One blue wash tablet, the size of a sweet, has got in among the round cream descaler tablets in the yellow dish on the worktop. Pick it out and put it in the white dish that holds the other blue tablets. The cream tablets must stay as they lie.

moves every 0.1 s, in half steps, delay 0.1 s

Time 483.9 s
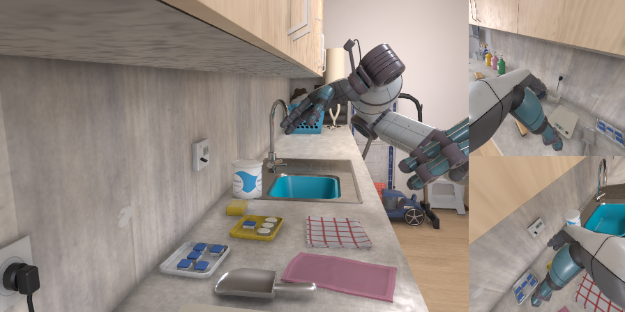C510 R543525513429562466470518594119t521486652i530630654m506630655e623534602 L569531382444568547576520562119t521513652i530370654m506370654e663575296

hold
Ri499500500m500498500
Ri497500500m500476498
Ri494500500m501446482
Ri493500499m502433454
Rm502451448
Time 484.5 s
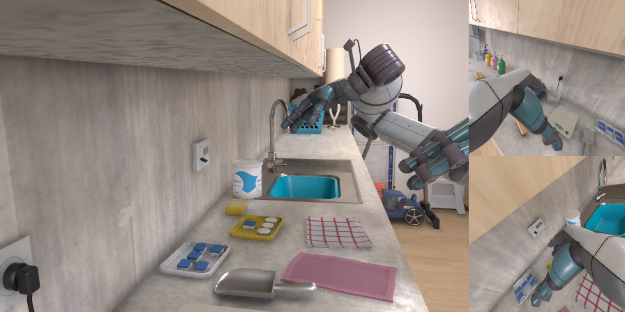C510 R543525513429562466470518594095t521486652i524628654m507576635e623534602 L569531382444568547576519562119t521513652i530370654m506370654e663575296

Rm502479463
hold
Rm501498492
Ri499499500m500500494
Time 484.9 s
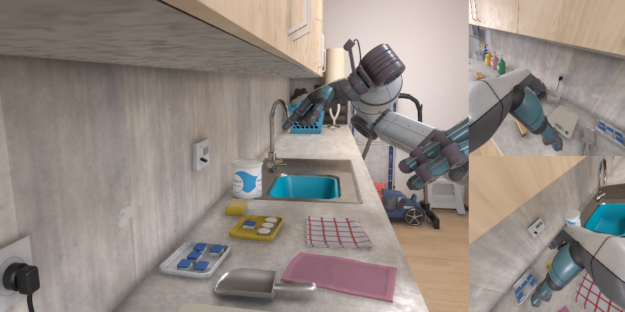C510 R543525513429562466470518594083t521486652i522625654m509554597e623534602 L569531382444568547576520562119t521513652i530370654m506370654e663575296

R496512505500504500500t500503501i499496500e513488501
R490530511502510499500t500507501i500493500e530466502
R486550516504516500500t500510501i500493499e538446497
R481564519506522498500t500511501i500493499e537424488
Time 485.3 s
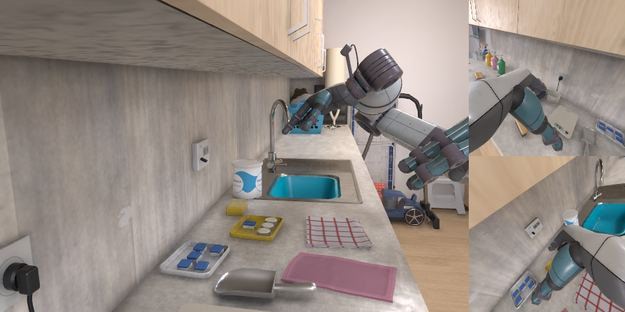C510 R541531515427562472477516596072t522493653i522616655m508555593e628527602 L569531383444568547576520562119t521513652i530370654m506370654e663575296

R478574521508526497500t500510500i500493499e523416480
R477576524508528497500t500510500i500492500e488442474
R477578524508528497500t500511500i500490500e459476476
R474584526508530497500t500511500i500495500
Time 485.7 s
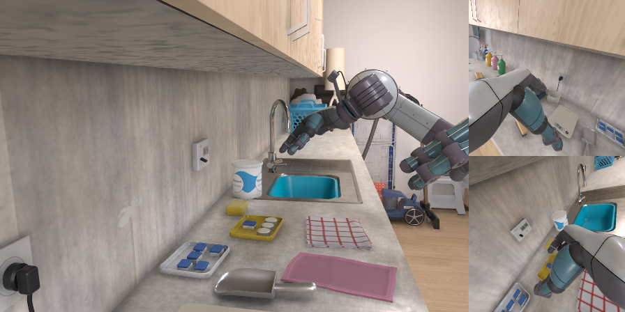C510 R536547521424565490497511599054t522506653i522606655m508555593e627515598 L569531382444568547576520562119t521513652i530370654m506370654e663575296

R474588526508530497500t500501500i500499500
R474590526508530497500t500508500i501490500m500499498
R474586526507530496500t499500500i500498500m500499500
R471584526507526496500t500499500e436524477
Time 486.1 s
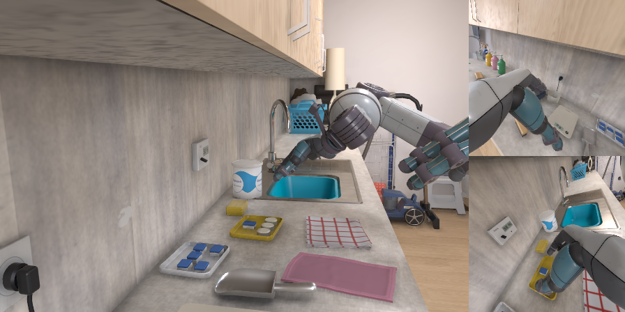C510 R530566527426566510519506598042t521513654i522598655m508554592e612520593 L569531382444568547576520562119t521513652i530370654m506370654e663575296

R470582527506524498500t500500499m500500501e445506473
R471586528506522498500t500502500e449508473
R468588528506520498500e450520477
R468584528503514498500t500501500e459502474
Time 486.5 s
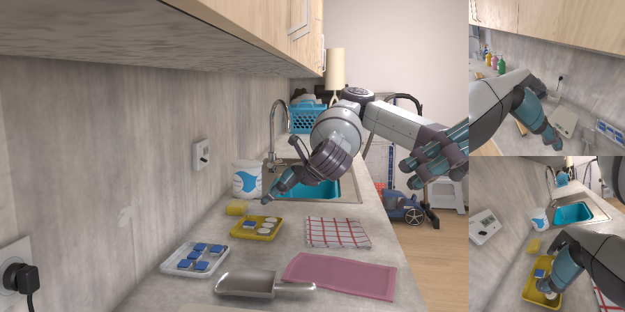C510 R524585534430566525535501594044t521514653i522602655m508554593e600523588 L569531382444568547576520562119t521513652i530370654m506370654e663575296

R468570525502510499500e469476470
R477550520e478464469
R485534510e486464474
R493516504e495474484
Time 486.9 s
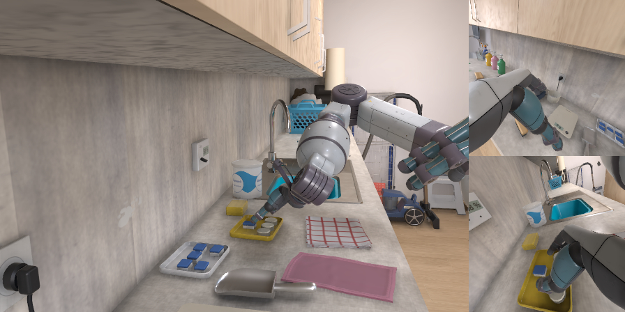C510 R518597538431566529539500592044t522514653i522602655m508554593e595517582 L569531382444568547576520562119t521513652i530370654m506370654e663575296

hold
hold
R500500500
R498500501t500502500i500498500
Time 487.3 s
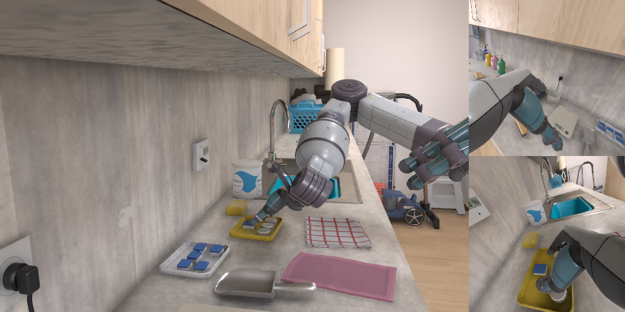C510 R518598538431566529539500592044t522514653i522602655m508554593e595516581 L569531383444568547576520562119t521513652i530370654m506370654e663575296

R485502507t500505500i500495500e497478488
R474506514499498498500t500509500i500492500e498460478
R469510518497496492500t500505500i500495500e502468485
R471516518496494490500t500504500i500495500
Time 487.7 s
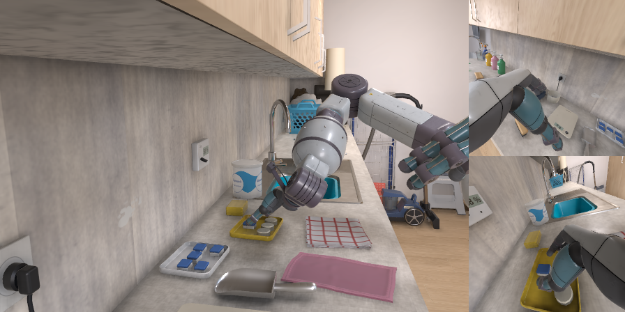C510 R513599541432568528538500593033t522521653i522595655m508554593e594511578 L569531382444568547576519562119t521513652i530370654m506370654e663575296

R480522513496496493500t500503500i500496500
R491528508t500503500
R498524501t500501500
R500516500t500506499i501492499m500500498
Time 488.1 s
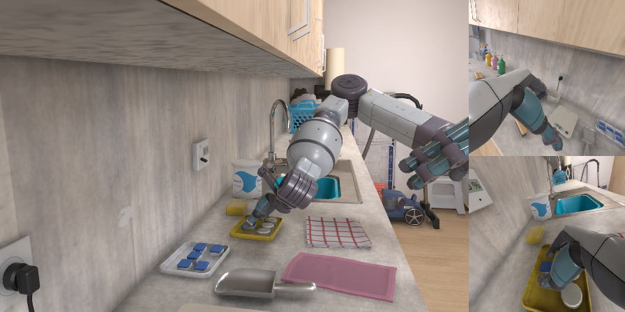C510 R510604542434571525536500593029t522523653i522592655m508554593e594513579 L569531383444568547576520562119t521513652i530370654m506370654e663575296

R502516499t499501500i500499500m500501500
R500518500t499502500i500496500m500500499
Rt498506499i499495499m500500497
Rt498505499i499496499
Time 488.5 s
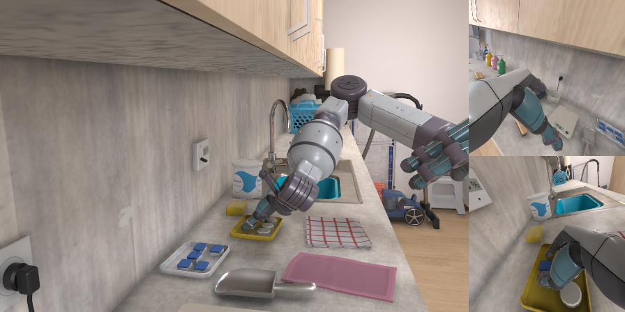C510 R511604542433570526536500593026t524525653i523589655m508554591e593513579 L570531382444568547576520562119t521513652i530370654m506370654e663575296

R498518501499500498500t498503500i499497500m500500496
R497516499i499499500m500500496
Rt497499500i499500500
Rt497500500i499496500m500500499
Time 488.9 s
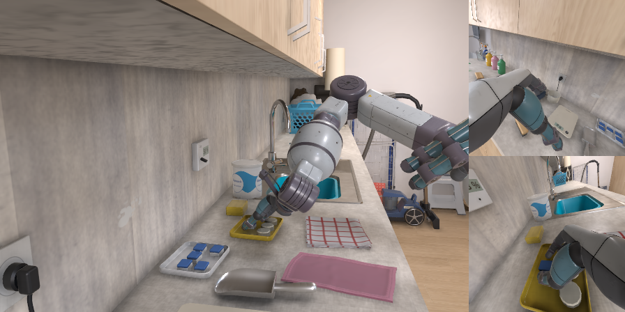C510 R511604542433570526536499593023t525529653i524589655m508554586e593513579 L570531382444568547576520562119t521513652i530370654m506370654e663575296

R498504501t497503499i499492499
R497494499t498507499i500489498m500500497
R497492495t498508499i500490498m500500496
R499494491t500507499i501493499
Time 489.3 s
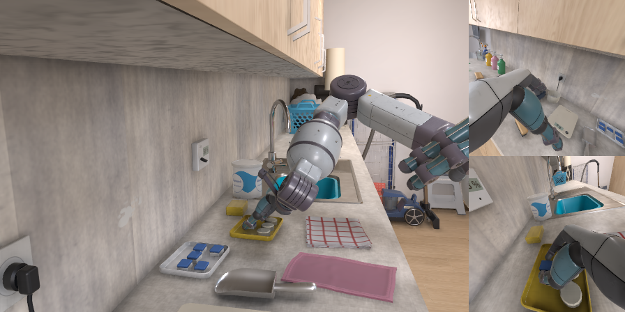C510 R510603542434571525536500593013t522534652i523580653m509554584e593512579 L569531383444568547576519562119t521513652i530370654m506370654e663575296

R503496493i500497500m500500497
Rt500501500i500499500m500501497
Rm500501499
Ri500499500
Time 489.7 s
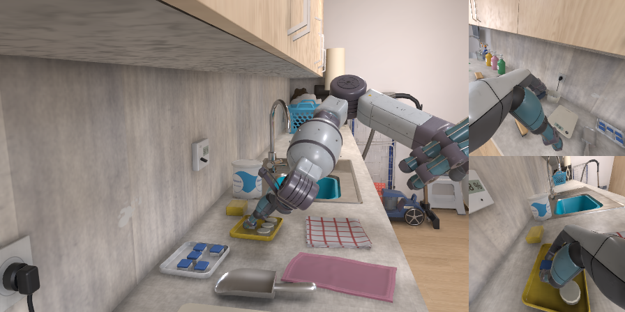C510 R511603541434571525536500593013t522534652i523580654m509555580e593513578 L569531382444568547576520562119t521513652i530370654m506370654e663575296

Rm500500502
hold
Ri500498500
hold
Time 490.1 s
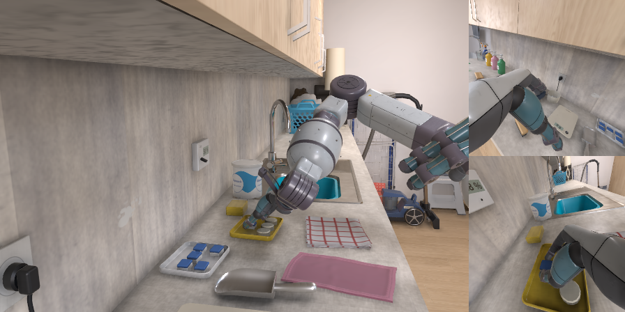C510 R511603541434571525536500593013t522534652i523580654m509555582e593513578 L569531382444568547576520562119t521513652i530370654m506370654e663575296

Rm500500501
Rt500502500i500497499
hold
hold
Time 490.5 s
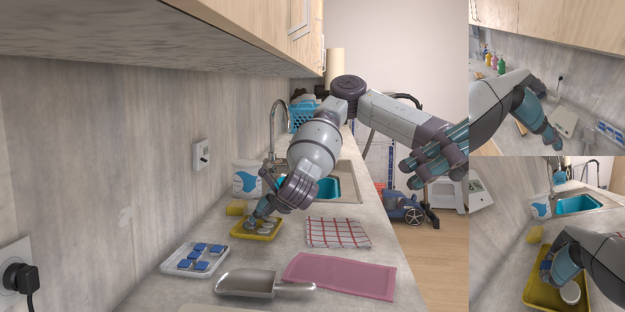C510 R511603541434571525536500593013t522534652i523579654m509555583e593513578 L569531382444568547576520562119t521513652i530370654m506370654e663575296

Ri500498500
Rt500503500
hold
hold
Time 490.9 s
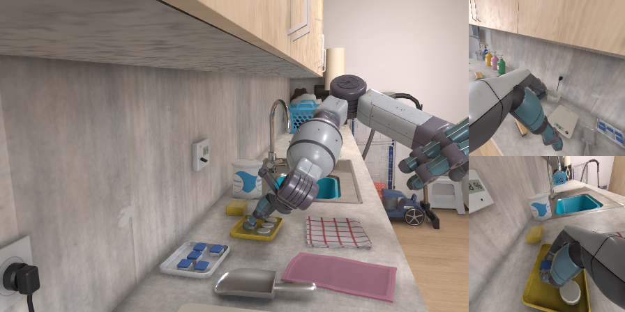C510 R511603541434571525536500593013t522534653i523580654m509555583e593513578 L569531382444568547576520562119t521513652i530370654m506370654e663575296

Ri500496499
R500498500t500503499
R499484498
R498466494501500502500
